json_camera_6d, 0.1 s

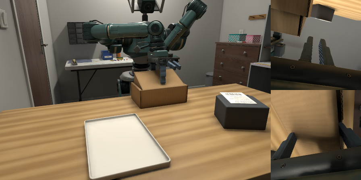R 98 -47 810, 6 98 20, -28 -17 94, 93. L 199 -110 906, 29 45 -84, 96 -10 28, 15. Base. Camera 288, -2 -96 -29
{"right": {"position": [0.098, -0.047, 0.810], "rotation": [-0.959, 0.109, -0.263, -0.279, -0.174, 0.944], "gripper": 0.093}, "left": {"position": [0.199, -0.110, 0.906], "rotation": [-0.040, 0.887, 0.461, 0.956, -0.100, 0.276], "gripper": 0.015}, "base": [0.000, 0.000, 0.000]}

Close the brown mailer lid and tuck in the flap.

{"right": {"position": [0.096, -0.040, 0.817], "rotation": [-0.959, 0.110, -0.263, -0.280, -0.199, 0.939], "gripper": 0.093}, "left": {"position": [0.199, -0.110, 0.906], "rotation": [-0.040, 0.887, 0.461, 0.956, -0.100, 0.276], "gripper": 0.015}, "base": [0.000, 0.000, 0.000]}
